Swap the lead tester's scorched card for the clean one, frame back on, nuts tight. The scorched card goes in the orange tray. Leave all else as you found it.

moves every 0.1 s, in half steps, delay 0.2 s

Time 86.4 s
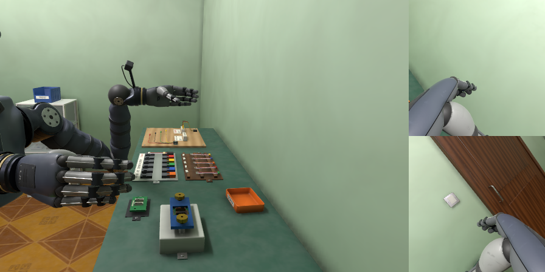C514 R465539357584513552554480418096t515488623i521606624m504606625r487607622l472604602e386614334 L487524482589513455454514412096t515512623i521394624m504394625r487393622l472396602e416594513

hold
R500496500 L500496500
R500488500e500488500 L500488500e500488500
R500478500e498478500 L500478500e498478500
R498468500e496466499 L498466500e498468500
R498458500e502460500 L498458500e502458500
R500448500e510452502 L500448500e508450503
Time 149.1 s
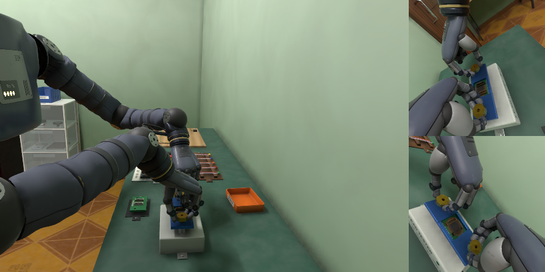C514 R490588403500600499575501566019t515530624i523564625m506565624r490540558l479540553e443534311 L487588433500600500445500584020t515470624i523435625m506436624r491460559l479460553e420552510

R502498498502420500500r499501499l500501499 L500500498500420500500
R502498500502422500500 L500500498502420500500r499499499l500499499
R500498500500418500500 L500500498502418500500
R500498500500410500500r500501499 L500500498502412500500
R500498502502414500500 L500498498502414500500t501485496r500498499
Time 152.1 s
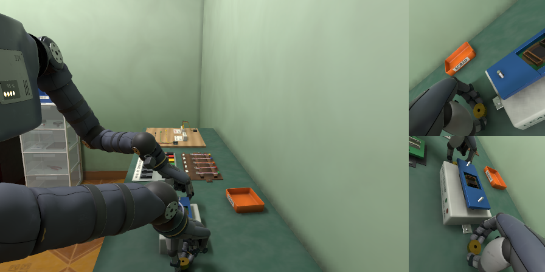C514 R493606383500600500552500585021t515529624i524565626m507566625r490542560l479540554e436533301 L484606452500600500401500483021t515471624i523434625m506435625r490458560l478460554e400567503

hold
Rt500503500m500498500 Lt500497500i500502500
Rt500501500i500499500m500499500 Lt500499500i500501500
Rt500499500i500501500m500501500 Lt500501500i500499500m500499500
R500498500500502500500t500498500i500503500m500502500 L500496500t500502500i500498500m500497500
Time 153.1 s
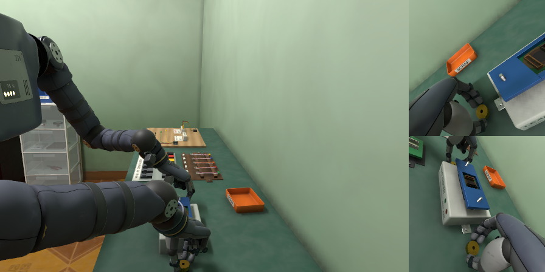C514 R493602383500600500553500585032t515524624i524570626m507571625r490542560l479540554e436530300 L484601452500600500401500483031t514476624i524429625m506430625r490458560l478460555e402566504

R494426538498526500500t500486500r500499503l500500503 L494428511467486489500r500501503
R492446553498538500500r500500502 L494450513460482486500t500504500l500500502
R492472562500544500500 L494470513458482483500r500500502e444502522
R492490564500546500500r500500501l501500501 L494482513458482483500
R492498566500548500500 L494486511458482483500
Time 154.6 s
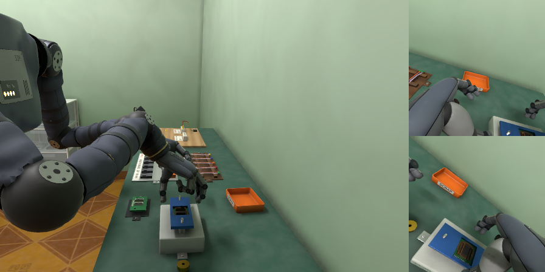C514 R489583418500600500599500513075t515501625i524592626m507592625r490540566l479539559e449542335 L482576456543560433416500446069t515495625i524412625m506411625r490460566l479461560e368569505

L500500500
R500502500t500503500i500497500m500496500
R500512500t500504500m500495500
R500524500i500497500m500495500
R498530500t500504500i500497500m500495500
R500532500t500504500i500497500m500495500
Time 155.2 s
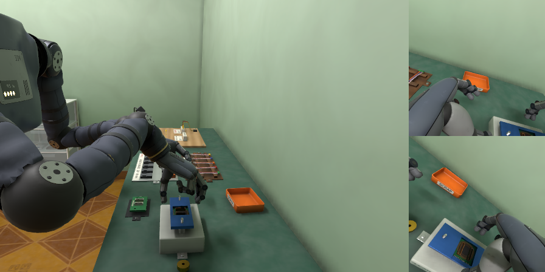C514 R489585418500600500599500513069t515504625i524589626m507588625r490540566l479539559e448543335 L482576457543560433416500446069t515495625i524412625m506411625r490460566l479461560e368569505

R500528500t500504500i500496500m500495500
R500522502t500504500i500496500m500495500
R500512500t500504500i500496500m500495500
Rt500504500i500496500m500495500
Rt500504500i500495500m499500500
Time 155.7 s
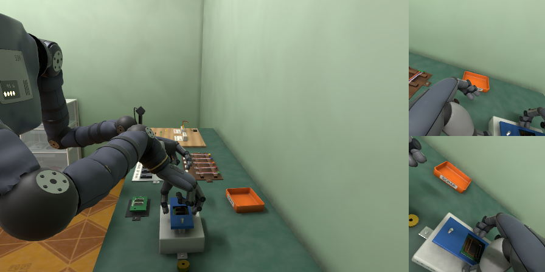C514 R489592418500600500599500513058t515509625i524584626m507581625r490540566l479539559e447546335 L482576456543560433416500446069t515495625i524412625m506411625r490460566l479461560e368569505

Rt500499500i500495500m500501500
Ri500495500
Rt500505499i500498499m500496499
Rt501514499i499494499m500492499r500500497l500500498
Rt501522497i499490498m499489497
R500496500t501522497i499489499r500500497l500500497
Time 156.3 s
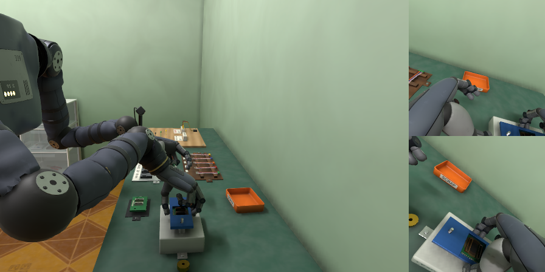C514 R489593418500600500599500513052t515512624i524579625m506579625r490540565l479539559e447546335 L482576456543560433416500446069t515495625i524412625m506411625r490460566l479461560e368569505

R500484500t501522496i499487498m500488497r500500497
R500466500l501500498e512484498
R501454496502500498500r500500497l501501498e513478492
R502450488506502499500r500500497l500501498 L500500498
R511462467520508499500 L502500484508504503500
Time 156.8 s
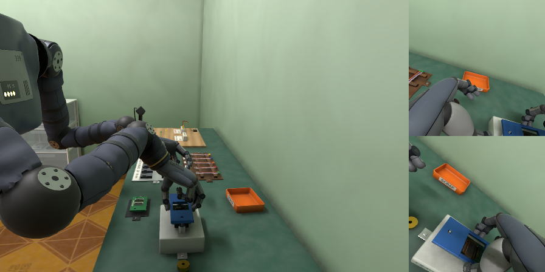C514 R489587418500600501599500513050t515513624i524578625m507578625r491540561l479540555e448543334 L482576456543560433416500446069t515495625i524412625m506411625r490460566l479461560e368569505

R517480446535512499500t502523497r500501497l500500498 L507500469519508507500
R521496432543514499500 L512500451531514511500
R523506429545516499500i499489499l500501498 L514502439536518514500
R523510431545516499500r499501499e433504411 L514502435538518514500
R521510432545516499500e432498418 L514502435540518514500
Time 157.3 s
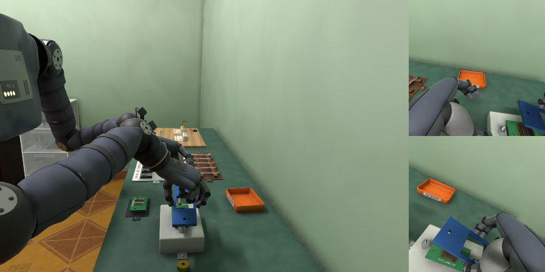C514 R493582405503595531600496502050t515512624i524578625m507578625r491541557l479541552e438545314 L484577447532576443411504455069t515495625i524412625m506411625r490460566l479461560e381571502

R521510432545516499500e430498430 L514502435540518514500
R521512432545516497500r500501499l500500499e432498441 L514504433540518516500
R521512432545516497500 L512504433540518516500
R520512436543514499500 L514504433540520514500
R514508450535510499500 L514506435540520514500
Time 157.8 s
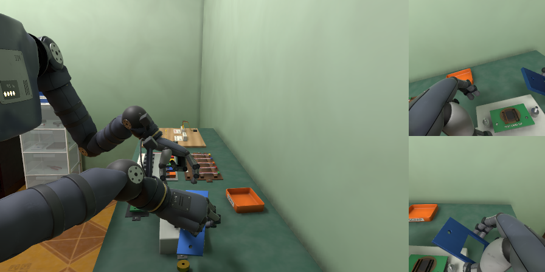C514 R499584388512574566599497485050t515512624i524578626m507578625r490542556l478541551e419544296 L487579430512595472404504473069t515495625i524412625m506411625r490460566l479461560e406571490

R510506465525508498500 L512510439538518514500
R505502483512506498500 L507518457527512510500
L504522476513506506500
L501516492
hold
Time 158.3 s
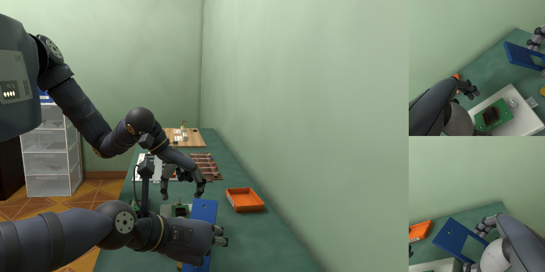C514 R502585379517560578598500478050t515512624i524578626m507578625r490542556l478541551e412545293 L489583418500600500401500486069t515495625i524412625m506411625r490460566l479461560e421566476

L500500502500500500500
hold
L500502500t500496500i500504500m500504500
L500514500i500505500m500505500e499500508
L500524502t500496500m500505500
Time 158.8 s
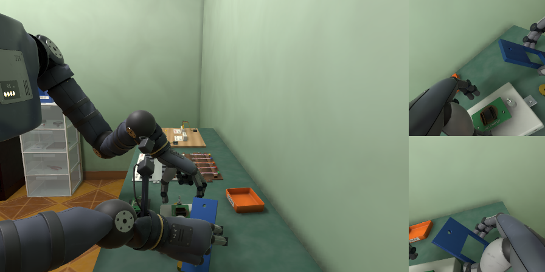C514 R502585380518560578598500478050t515512624i524578626m507578625r490542556l478541551e412545293 L489584418500600500401500487067t515495625i524413625m506412625r490460566l479461560e421566476

L498530502t500496500i500505500m500505500
L498534500500502498500t500496500i500505500m500505500
L498532500t500496500i500505500m500505500
L500524500500500500500t500496500i500505500m500505500
L500512500t500496500i500505500m500505500
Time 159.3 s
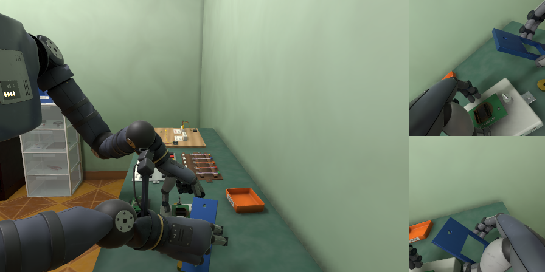C514 R502585380518560578598500478050t515512624i524578626m507578625r490542556l478541551e412545293 L489592418500600500401500488053t515488625i524421625m506420625r490460566l479461560e419568478

L500504500t500496500i500505500m501505500
Lt500496500i500505500m501504500
Lt500497500i500501500m500501500
Lt501490499i500504499m500503499r500500498l500500498
Lt501483497i499507498m499506498r500500497l501500497
Lt501482497i499508498m500507498
Lt501481497i499510499m500509498r500500497l501499497
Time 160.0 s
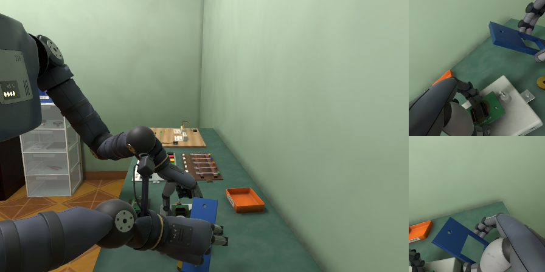C514 R502585380518560578598500478050t515512624i524578626m507578625r490542556l478541551e412545293 L489594418500600500401500487044t515485625i524426625m506425625r490460565l479461559e418568478

L500496500t501482497m500509498r500500497
L500482500l500500498
L503466505i499510498r500500497l500500498
L516450517496500499500
L531444533490498498500r500500497l500499498
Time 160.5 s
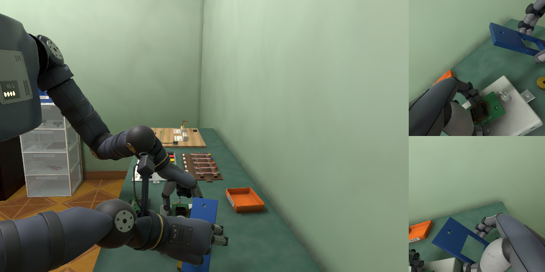C514 R502585380518560578598500478050t515512624i524578626m507578625r490542556l478541551e412545293 L489591418500600500401500487043t515484624i524426626m506426625r491460561l479460555e419567477

L550464554484498498500
L566486571480496497500e504484549
L573498578480496497500r499499499l500499498
L573498578481496495500
L571500576479496495500
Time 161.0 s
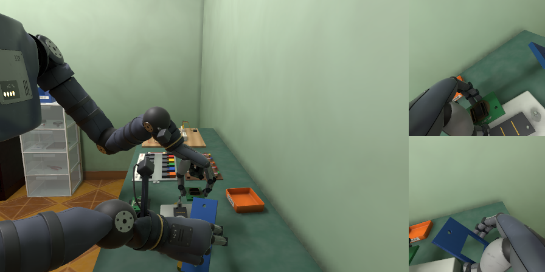C514 R502585380518560578598500478050t515512624i524578626m507578625r490542556l478541551e412545293 L502583430502599488401500485043t515484624i524426626m506426625r491460558l479459552e422563487

L571500576479496495500t502482497r500499499
L571500576479498495500
L571500576480498497500
L573500576480496497500r500498499
L569504574481496495500
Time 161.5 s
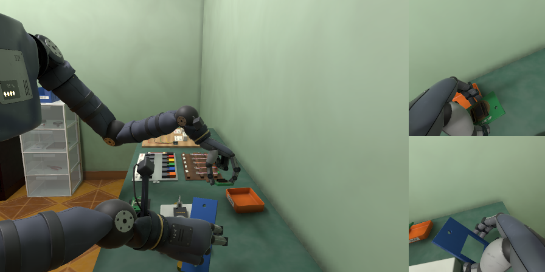C514 R502585380518560578598500478050t515512624i524578626m507578625r490542556l478541551e412545293 L522583450506595469402500483043t515484624i524426626m506426625r490458556l478459551e425558494

L559518564483496495500
L545532550486496496500
Rt503523496m499489498 L524538526
L507536507498500500500
L500520500
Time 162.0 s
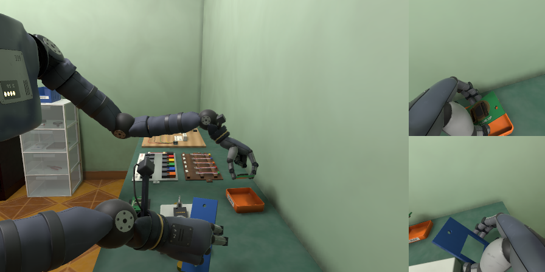C514 R502585380518560578598500478050t515512624i524578626m507578625r490542556l478541551e412545293 L538587466509588454402500479043t515484624i524426626m506426625r490457556l478459551e430553495

hold
hold
L498512498
L498526498
L498534500
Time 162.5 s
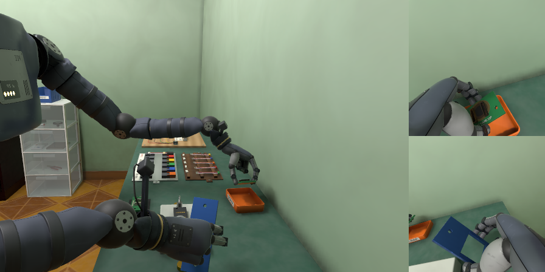C514 R502585380518560578598500478050t516513624i524578626m506578625r490542556l478541551e412545293 L538591467509588454402500480043t515484624i524426626m506426625r490457556l478459551e430554494

L498534500502500498500
L498530500
L500524500
L500518500
L500514500
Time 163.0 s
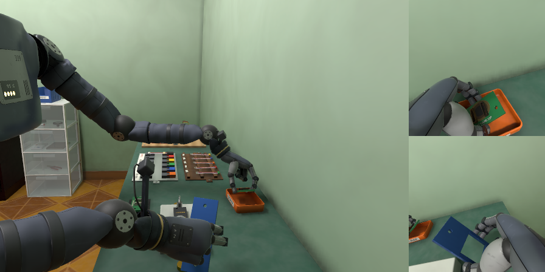C514 R502585380518560578598500478050t516513624i524578626m506578625r490542556l478541551e412545293 L538600467510589455402500480043t515484624i524426626m506426625r490457556l478459551e430555492

L500508500
hold
hold
Rt501523496i499488498 Lt501491499i500505499m500504499
L500498500t501500500i500501500m500501500
L500488500t500501500i500498500m500498500
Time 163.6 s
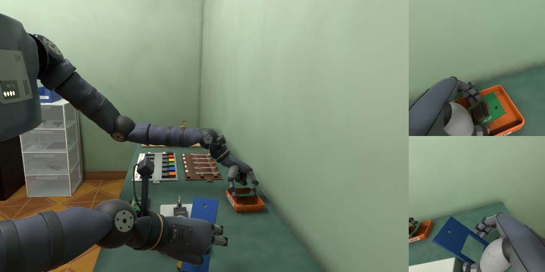C514 R502585380518560578598500478050t516513624i524578626m506578625r490542556l478541551e412545293 L538602467510589455402501480043t515484624i524426626m507426625r490457556l478459551e430555491

L500472500t500502500i500497500m500497500
L500456500t500503500i500496500m500496500
L498450500t500504500i500494500m500495500r500501502l500501501
L498456502t499501500r500504503l500502505
L500468502i500497500r500501505l500501504
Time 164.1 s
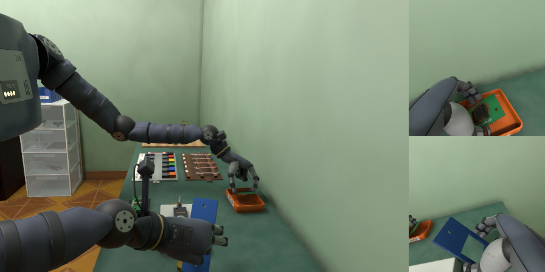C514 R502585380517560578598500478050t515513624i524578626m506578625r490542556l478541551e412545293 L538595466510589455402501480051t516488625i524422626m507422625r490457556l478459551e430555493

L500484500r500501504l500501503
Lr500499505l501501504
Ll501501504
Lr500500503
L498498500t500504500i500496500m500495500r500500502
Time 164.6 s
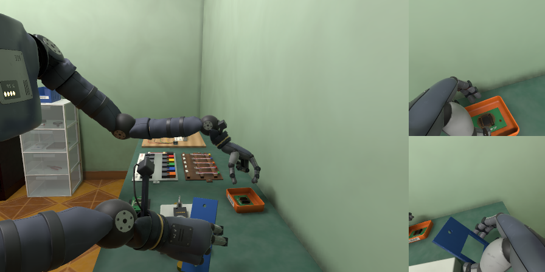C514 R502585380518560578598500478050t515513624i524578626m506578625r490542556l478541551e412545293 L538590466510589455402501480054t515488625i524418626m507419625r490459563l478461557e430554494

L492488499t500507500i500493500m500492500l500500501
L478480497502500500500r500501501
L451484490508500501500r500501501e465516527
L424494484514502504500
L408500480514502504500
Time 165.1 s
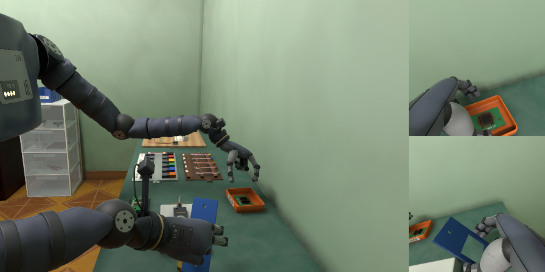C514 R502585380517560578598500478050t515513624i524578626m506578625r490542556l478541551e412545293 L535587466510589456402501480067t515494625i524412626m507412625r490460565l479461559e426556497

L402502479516502502500
L400502478516504502500
L400502476515504504500
L400502476515504504500
L400502478515502504500
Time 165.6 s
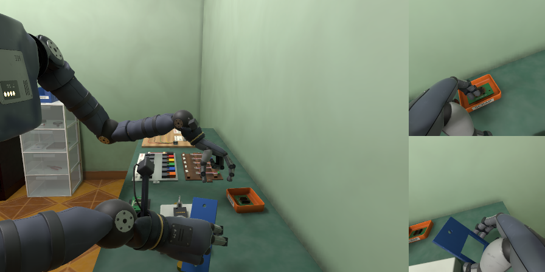C514 R502585380517560578598500478050t515513624i524578626m506578625r490542556l478541551e412545293 L509587461507595469402501481069t515495625i524412626m507411625r490460566l479461559e409563505

L398502478515502504500
L398504478517504505500
L400504478517504505500
L400502478517502505500e458504510
L400502478515502504500
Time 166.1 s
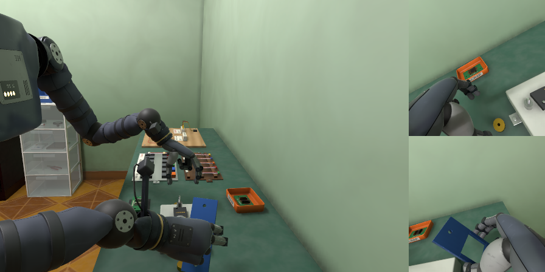C514 R502585380517560578598500478050t515513624i524578626m506578625r490542556l478541551e412545293 L482588456504599484401501484069t515495625i524412626m507411625r490460566l479461559e394566508

L402506477515504504500
L414518480515504504500
L431528485512502504500
L461534492
L488532496
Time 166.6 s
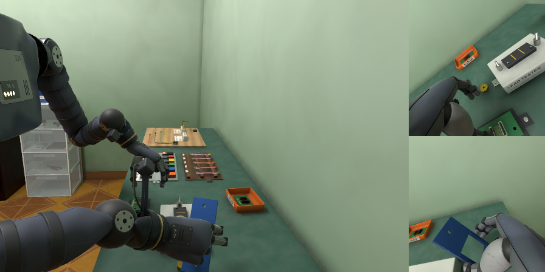C514 R502585380518560578598500478050t515513624i524578626m506578625r490542556l478541551e412545293 L457591451501600498401501486069t515495625i524412626m507411625r490460566l479461559e382567509

L500520500
hold
hold
hold
L500512500502500500500t500496500i500504500m500505500
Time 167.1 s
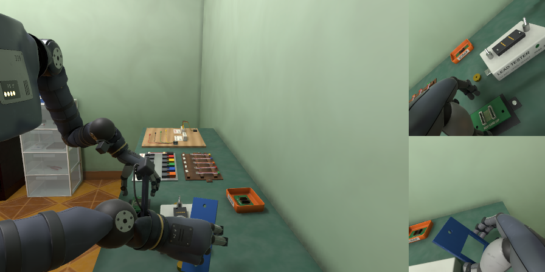C514 R502585380518560578598500478050t515513624i524578626m506578625r490542556l478541551e412545293 L453596450500600499401500486069t515495625i524412626m507411625r490460566l479461559e379568509

L502524500
L500530500t500496500i500504500m500505500
L500530500t500496500i500504500m500505500e495498503
L500528500i500504500m500505500e495498503
L500522500t500496500i500505500m500505500e496498501
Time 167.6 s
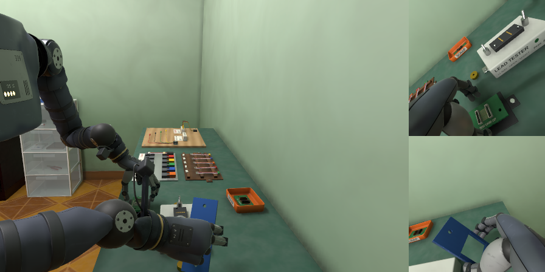C514 R502585380518560578598500478050t515513624i524578626m506578625r490542556l478541551e412545293 L454602450500600500401500486059t515491625i524416626m507417625r490460566l479461559e378568509

L498512500t500496500i500505500m500505500
L500504500t500496500i500505500m500505500
Lt500496500i500505500m500505500
Lt500496500i500506500m500505500
Lt500501500i500506500m499500500
